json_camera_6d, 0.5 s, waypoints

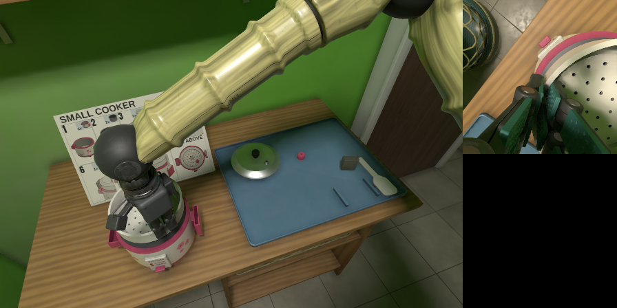R -149 156 562, 6 68 73, -66 -52 55, 6. Base. Camera 1531, -6 -68 -73
{"arm": {"position": [-0.149, 0.156, 0.562], "rotation": [-0.749, 0.513, -0.419, -0.659, -0.518, 0.545], "gripper": 0.006}, "base": [0.000, 0.000, 0.000]}

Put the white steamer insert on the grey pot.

{"arm": {"position": [-0.152, 0.157, 0.563], "rotation": [-0.747, 0.511, -0.426, -0.663, -0.520, 0.539], "gripper": 0.000}, "base": [0.000, 0.000, 0.000]}
